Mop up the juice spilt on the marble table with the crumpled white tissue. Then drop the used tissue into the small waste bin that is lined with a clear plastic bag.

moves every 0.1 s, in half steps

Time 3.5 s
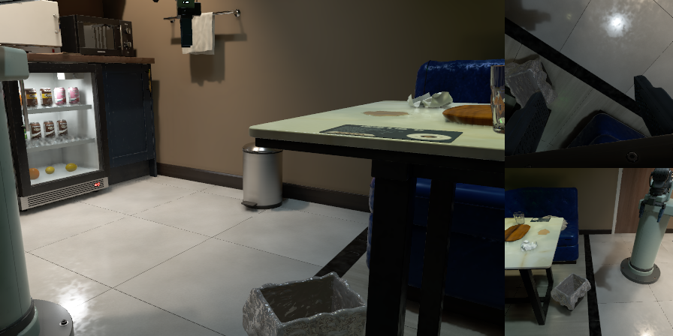C513 R452480580500600500481500598094e430427569

R500500500500500500460
R509500492497494500460
R525502479494486501460
R542504468490478502500
R555504455486472501500
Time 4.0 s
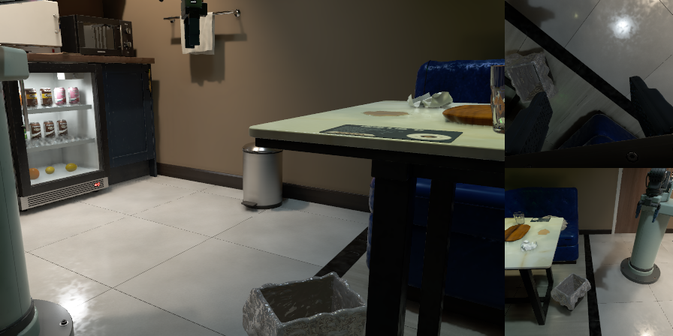C513 R457481576499600496472503596085e435428568

R565504450483468502460
R569504445483464502461
R569504445483464502500
R569504445482464500500
R571504445482464500500
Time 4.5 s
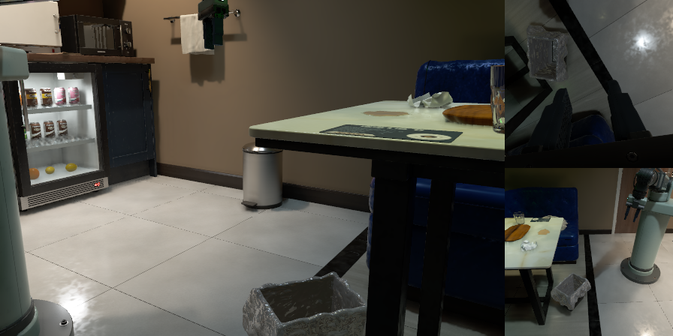C513 R476482561502598480442517579037e450429564

R571502445483462502500
R571502445483462502500
R570504446482464500500
R570504446482464500500
R569502445483464502500
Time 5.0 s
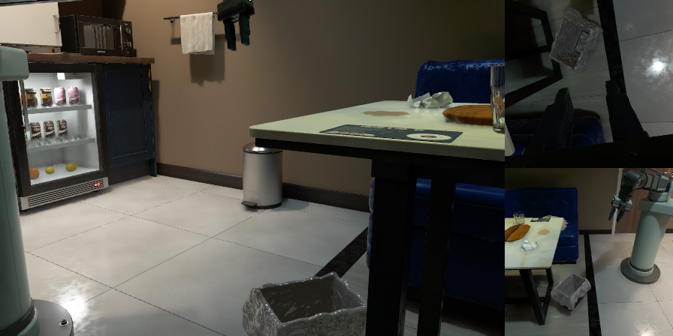C513 R493483548508594468421526556037e464431559

R571502445483464502500
R573504446482464500500
R570504449482464500500
R570502449483464502500
R573502446483464502500
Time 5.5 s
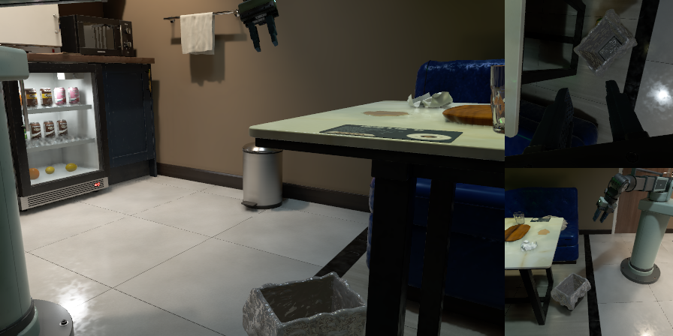C513 R513484533520589458407530520037e476435552

R573502446483464502500
R575504447483462502500
R572502448483464502500
R570502449482464500500
R573502449482464500500
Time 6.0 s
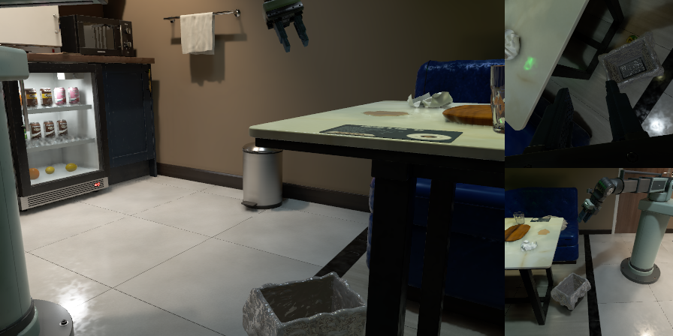C513 R532484519533582453406529484037e487438543

R574504452483462502500
R573502449483464502500
R572502448483464502500
R572502451483464502500
R572502451482462500500
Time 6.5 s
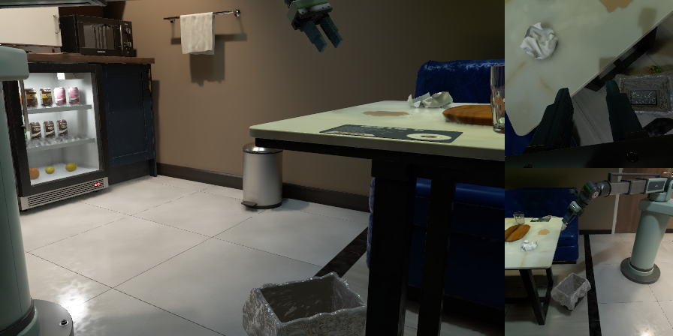C513 R551485506547576454416522451037e498442532

R574502452482462500500
R572504451483464502500
R571504452483464502500
R572504451483464502500
R574502452483464502500
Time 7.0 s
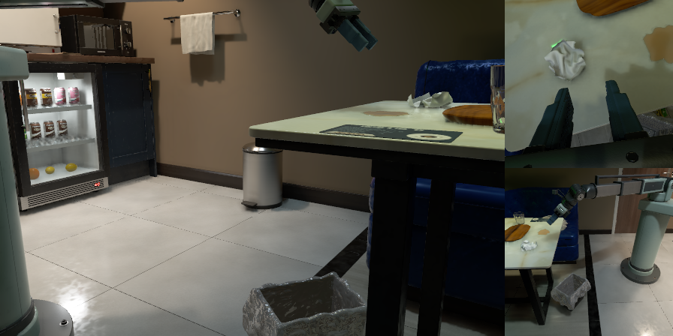C513 R570486493559570461437511423037e509446518

R571502452484464500500
R564502457484466500500
R553502464486472501500
R544502472489478501500
R528502482494486501500
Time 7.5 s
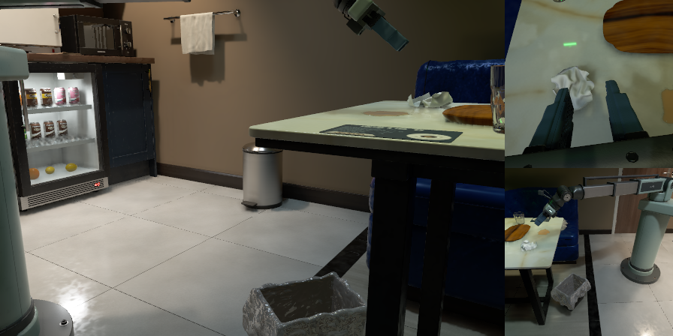C513 R584487483568567469458500409037e520448504

hold
R501500498500498500500
hold
hold
R502502501
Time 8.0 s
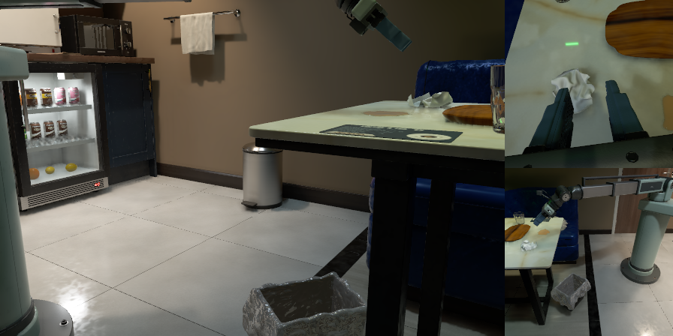C513 R585487483568567470460500409037e521448502

R516514503
R533530504
R552548506
R563558508
R563566508
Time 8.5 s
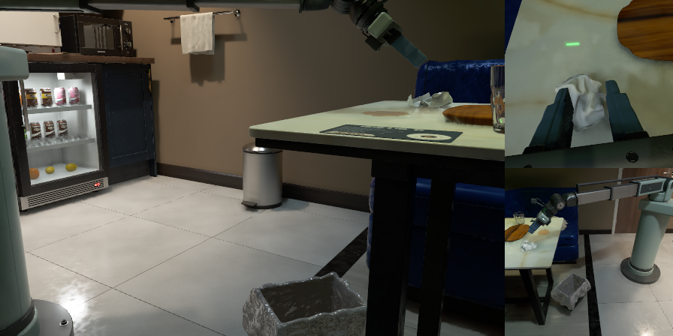C513 R596497484568567470460500409037e530456503

R553568508500502500500
R536566507
R520560504
R507552501
R502538501
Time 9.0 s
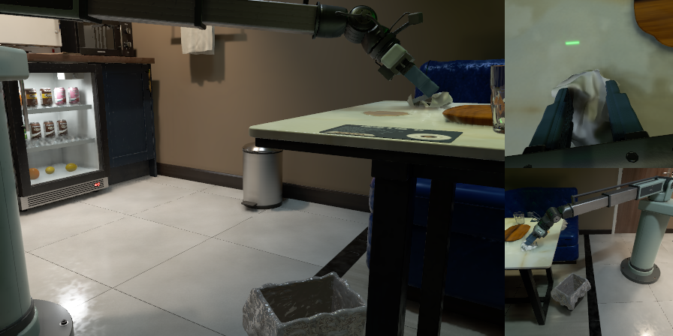C513 R603513485568566469459500409037e539471505

R500522500
R500508500
hold
R500500500500500500490
R500500500500500500490
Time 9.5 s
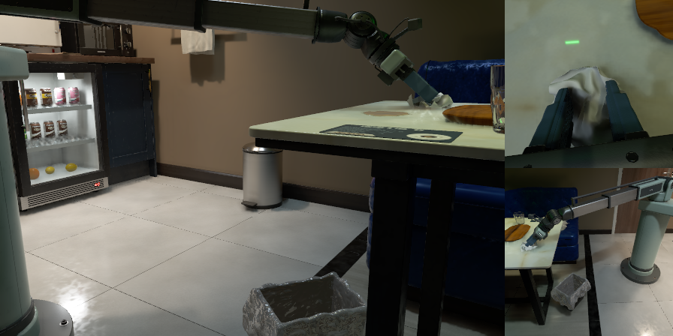C513 R603515485568567469459500409037e539473505

R500500500500500500490
hold
R500498500500500500490
R500498500500500500490
R500500500500500500491
